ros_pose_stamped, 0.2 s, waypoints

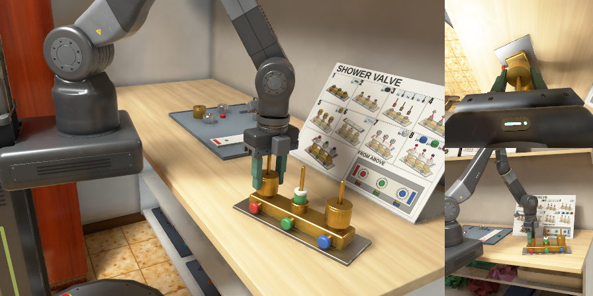R 413 -284 872, 0 0 -100, 99 14 0, 48. Base. Camera 54 -951 1258, 33 86 -38, 94 -34 2
pose: {position: {x: 0.4126, y: -0.2842, z: 0.8723}, orientation: {x: 0.657, y: 0.754, z: -0.002, w: 0.001}}
gripper: {position: 0.0476}
base: {forward: 0.0000, left: 0.0000, turn_left: 0.000}

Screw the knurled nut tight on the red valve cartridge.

pose: {position: {x: 0.4112, y: -0.2820, z: 0.8725}, orientation: {x: 0.817, y: 0.577, z: 0.002, w: -0.002}}
gripper: {position: 0.0392}
base: {forward: -0.0001, left: 0.0002, turn_left: 0.001}
